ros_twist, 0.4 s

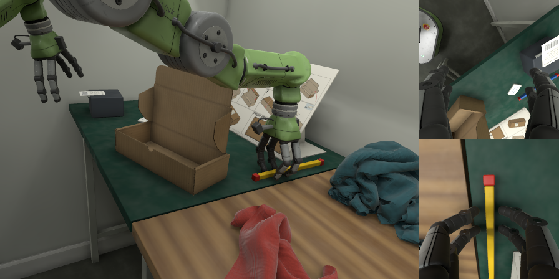R 608 -382 17, -4 -6 -100, 50 86 -7, 30, tips 19 -23 146, 18 23 147, -18 23 146, -18 -23 146. L 451 224 152, 30 -3 -95, 87 42 27, 126, tips 18 74 147, 18 -74 147, -18 -74 147, -18 74 147. Base. Camera -101 -540 371, 83 42 -38, 48 -87 9

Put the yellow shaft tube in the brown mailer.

right_twist: {linear: {x: 0.000, y: 0.000, z: -0.010}, angular: {x: 0.00, y: 0.00, z: 0.00}}
right_gripper: {position: 0.018}
right_thumb: {thumb_x: 0.000, thumb_y: 0.018, thumb_z: 0.000}
right_index: {index_x: 0.000, index_y: -0.019, index_z: 0.000}
right_middle: {middle_x: 0.000, middle_y: -0.016, middle_z: 0.000}
right_ring: {ring_x: 0.000, ring_y: 0.013, ring_z: 0.000}
left_twist: {linear: {x: 0.000, y: 0.000, z: 0.000}, angular: {x: 0.00, y: 0.00, z: 0.00}}
left_gripper: {position: 0.126}
left_thumb: {thumb_x: 0.000, thumb_y: 0.000, thumb_z: 0.000}
left_index: {index_x: 0.000, index_y: 0.000, index_z: 0.000}
left_middle: {middle_x: 0.000, middle_y: 0.000, middle_z: 0.000}
left_ring: {ring_x: 0.000, ring_y: 0.000, ring_z: 0.000}
cmd_vel: {linear: {x: 0.000, y: 0.000}, angular: {z: 0.002}}
